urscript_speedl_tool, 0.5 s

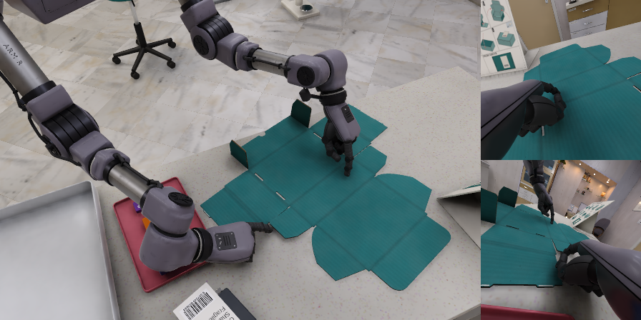R -39 737 394, 19 95 26, 95 -24 18, 0, tips 33 78 95, 27 111 121, 5 41 64, -11 37 59, -27 36 55. L 178 712 623, -29 95 -10, -70 -14 70, 0, tips 32 -78 94, 27 -115 119, 5 -40 64, -11 -37 59, -27 -36 55. Base. Camera 1487, -5 75 66, 100 6 0

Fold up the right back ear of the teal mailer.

speedl(in_tool([0.020, 0.041, 0.002, -0.12, 0.05, 0.00]), a=5) # right
rq_move(255) # right
set_thumb([0.000, 0.000, 0.000]) # right
set_index([-0.001, -0.003, 0.001]) # right
set_middle([0.000, 0.000, 0.000]) # right
set_ring([0.000, 0.000, 0.000]) # right
set_little([0.000, 0.000, 0.000]) # right
speedl(in_tool([0.000, 0.000, 0.000, 0.00, 0.00, 0.00]), a=5) # left
rq_move(255) # left
set_thumb([0.000, 0.000, 0.000]) # left
set_index([0.000, 0.005, 0.002]) # left
set_middle([0.000, 0.000, 0.000]) # left
set_ring([0.000, 0.000, 0.000]) # left
set_little([0.000, 0.000, 0.000]) # left
set_base([0.000, 0.000, -0.002])
